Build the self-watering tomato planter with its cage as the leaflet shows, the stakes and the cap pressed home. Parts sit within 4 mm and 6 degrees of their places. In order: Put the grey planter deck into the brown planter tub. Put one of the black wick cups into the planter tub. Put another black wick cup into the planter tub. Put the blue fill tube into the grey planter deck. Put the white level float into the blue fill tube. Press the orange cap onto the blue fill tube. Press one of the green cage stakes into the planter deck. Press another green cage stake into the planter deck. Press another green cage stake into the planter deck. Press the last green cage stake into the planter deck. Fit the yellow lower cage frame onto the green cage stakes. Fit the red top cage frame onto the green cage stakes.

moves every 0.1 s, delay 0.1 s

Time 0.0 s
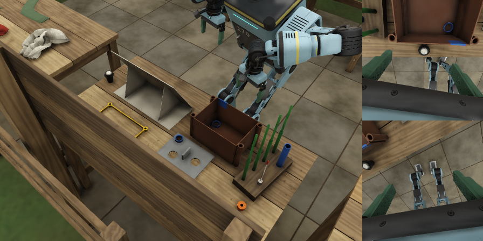C549 R534710564500600500440500580110e488667624 L569728487499600500440500580110e645658480

hold
L500494500
L501486500
L505473497499500501500
L511462493499500502500
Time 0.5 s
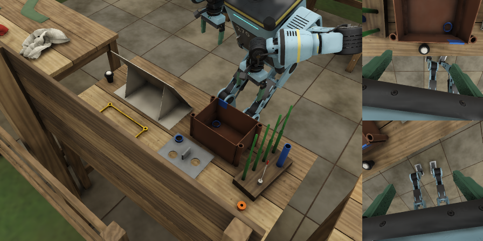C549 R533710564500600500440500580110e488667624 L569725487499600500440500580110e645657481

L520458487498500503500
L529461482496500504500
L536466478495500505500
L540473475495499506500
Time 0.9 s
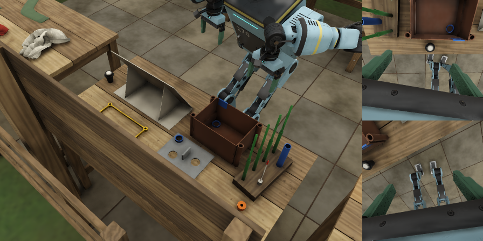C549 R533710564500600500440500580110e488667624 L579706481493600495440500580110e658658483

L543481473495499507500
L545489472495500507500
L545498472495500506500
L543505473494499506500
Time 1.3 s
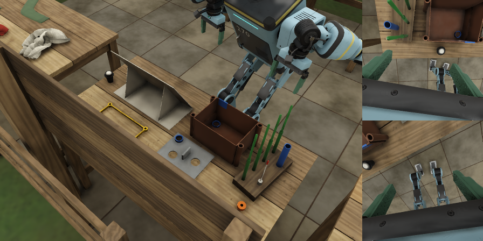C549 R534710564500600499440500580110e488667624 L598698469482598488440499580110e676675483

L534507480495499504500
L520505488497499502500
L510503494499500501500
Re500500500 L507502495499500500500e503508502
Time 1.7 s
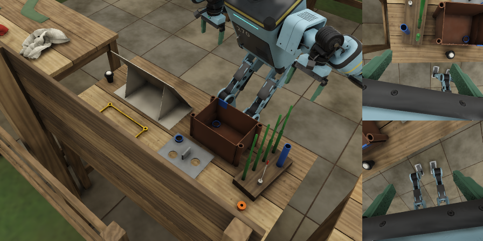C549 R534710564500600500440500580110e488667624 L610700462476596483440499580110e680699482

Re500500500 L508502495499499500500e506503504
L506501497e505502503
Le502501501
hold
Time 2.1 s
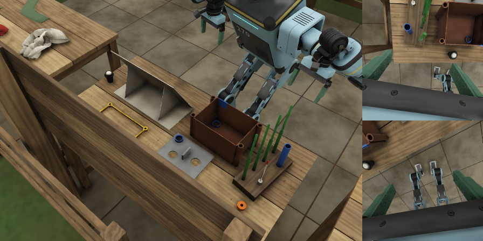C549 R534710564500600500440500580110e488667624 L612701460476595482440500580110e682701483

hold
L500501500
hold
hold
L499500499500500501500
